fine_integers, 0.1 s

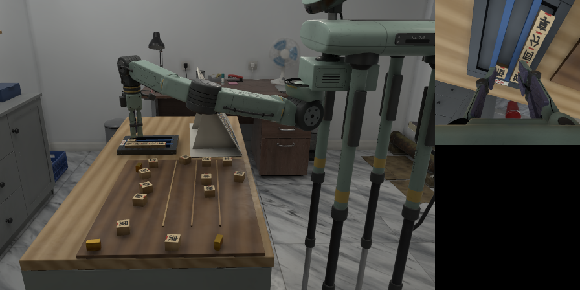R 828 -113 73, 0 0 -100, -36 93 0, 42. Base. Camera 519 1206 508, 0 -94 -35, -100 0 0
82758,-11338,7301,5765,-30877,60,4214,0,0,0

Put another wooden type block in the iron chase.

81790,-10499,7501,8435,-30260,60,4212,-11,5,0
